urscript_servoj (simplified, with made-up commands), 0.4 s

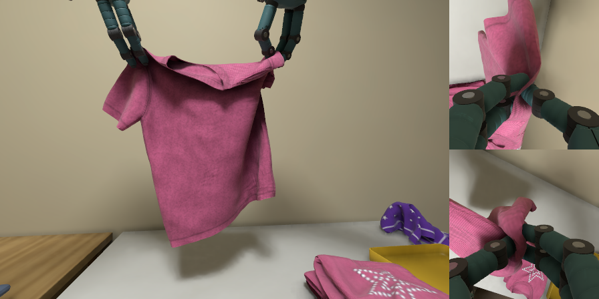R joints 134 56 -90 75 104 -85 109, 574 -152 497, 49 0 -87, 41 -88 23, 0, tips 0 -12 143, 12 0 145, -12 0 146. L joints 147 54 -120 73 -43 64 35, 576 123 488, 43 -25 -87, 90 6 43, 0, tips 0 5 145, 12 -3 147, -12 -3 147. Torso joints 481. Base. Head -6 0. Camera 198 -9 309, 99 -10 0, -10 -99 0
right: servoj([2.3338, 0.9753, -1.5783, 1.3012, 1.8073, -1.4893, 1.8970])
right: rq_move(255)
right: set_thumb([0.000, -0.012, 0.143])
right: set_index([0.012, 0.000, 0.145])
right: set_middle([-0.012, 0.000, 0.146])
left: servoj([2.5727, 0.9477, -2.1018, 1.2761, -0.7517, 1.1212, 0.6102])
left: rq_move(255)
left: set_thumb([0.000, 0.005, 0.145])
left: set_index([0.012, -0.003, 0.147])
left: set_middle([-0.012, -0.003, 0.147])
set_torso([0.481])
set_base([0.000, 0.000, 0.0000])
set_head([-0.1010, -0.0002])

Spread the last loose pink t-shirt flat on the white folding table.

right: servoj([2.3503, 0.9890, -1.6120, 1.3037, 1.8302, -1.4719, 2.1645])
right: set_thumb([0.000, 0.012, 0.130])
right: set_index([0.012, -0.019, 0.133])
right: set_middle([-0.012, -0.021, 0.133])
left: servoj([2.5741, 0.9473, -2.1018, 1.2760, -0.7521, 1.1223, 0.6105])
left: set_thumb([0.000, -0.025, 0.125])
left: set_index([0.012, 0.022, 0.132])
left: set_middle([-0.012, 0.022, 0.132])
